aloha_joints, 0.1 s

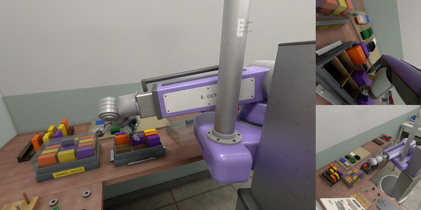R joints -90 82 32 -44 -96 63, 182 457 95, 14 -49 -86, 95 30 -1, 14, tips 15 24 122, 15 70 123, 6 36 86, -9 31 74, -18 31 66. Torso joints 697. Base. Camera -406 340 441, 95 2 -33, 0 -100 -5
[-1.566, 1.434, 0.032, -0.764, -1.680, 1.092, 0.15, 0.015, 0.024, 0.122, 0.015, 0.070, 0.123, 0.006, 0.036, 0.086, -0.009, 0.031, 0.074, -0.018, 0.031, 0.066, 0.697, 0.000, 0.000, 0.000]

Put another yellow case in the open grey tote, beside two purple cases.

[-1.563, 1.494, 0.037, -0.786, -1.654, 0.978, 0.15, 0.015, 0.025, 0.122, 0.015, 0.071, 0.123, 0.006, 0.036, 0.087, -0.009, 0.031, 0.076, -0.018, 0.032, 0.068, 0.697, 0.000, 0.000, 0.000]
